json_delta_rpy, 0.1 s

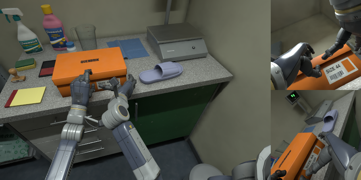R 608 -52 78, 89 37 -26, 35 -93 -12, 96, tips 15 -27 115, 21 120 115, 4 121 116, -13 121 112, -28 117 92. L 619 45 105, 92 -37 -14, -13 5 -99, 30, tips 16 -16 107, 16 -78 107, 6 -44 74, -10 -40 66, -22 -39 59. Camera 111 -19 523, 67 -17 -72, -24 -97 0

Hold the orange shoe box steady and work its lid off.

{"right": {"position": {"x": 8.3, "y": 1.4, "z": -2.1}}, "left": {"position": {"x": 5.4, "y": 1.4, "z": -1.0}}}
